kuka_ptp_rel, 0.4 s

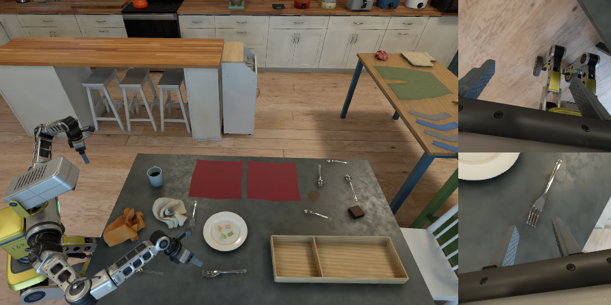R joints 119 66 -116 82 -103 67 -2, 563 -493 113, 51 -26 -82, 23 -88 42, 50. L joints 143 73 -100 122 127 -115 56, 271 300 214, 0 0 -100, 0 -100 0, 110. Torso joints 214. Base. Camera 436 -1020 1210, 36 64 -68, 87 -49 -1

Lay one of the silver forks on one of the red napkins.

R: PTP_REL {A1 -5.54, A2 -2.73, A3 0.94, A4 -7.28, A5 -1.24, A6 -7.61, A7 14.17}
